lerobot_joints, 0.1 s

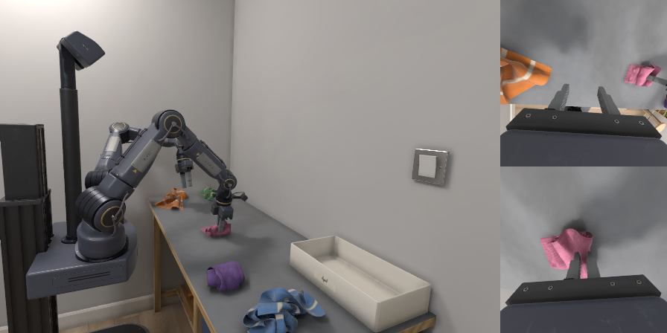R joints -31 46 -30 93 21 49 -7, 498 -81 797, -2 24 -97, 2 -97 -24, 11. L joints 64 34 76 98 -38 72 31, 446 272 911, 7 -30 -95, 20 -93 31, 55. Torso joints 409. Base. Camera 87 -1167 1231, 44 89 -14, 90 -44 4
{"right_j1.pos": -31.0, "right_j2.pos": 46.3, "right_j3.pos": -30.4, "right_j4.pos": 93.0, "right_j5.pos": 20.8, "right_j6.pos": 48.7, "right_j7.pos": -6.9, "right_grip.pos": 10, "left_j1.pos": 64.0, "left_j2.pos": 33.9, "left_j3.pos": 75.9, "left_j4.pos": 98.3, "left_j5.pos": -37.9, "left_j6.pos": 72.3, "left_j7.pos": 31.3, "left_grip.pos": 50, "t1.pos": 409.5, "forward.pos": 0.0, "left.pos": 0.0, "turn_left.pos": 0.0}

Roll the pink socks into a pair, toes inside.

{"right_j1.pos": -26.1, "right_j2.pos": 44.7, "right_j3.pos": -30.7, "right_j4.pos": 92.4, "right_j5.pos": 19.5, "right_j6.pos": 50.1, "right_j7.pos": -11.1, "right_grip.pos": 5, "left_j1.pos": 64.0, "left_j2.pos": 33.9, "left_j3.pos": 75.9, "left_j4.pos": 98.3, "left_j5.pos": -37.9, "left_j6.pos": 72.3, "left_j7.pos": 31.3, "left_grip.pos": 50, "t1.pos": 409.5, "forward.pos": -0.1, "left.pos": -0.2, "turn_left.pos": 0.0}
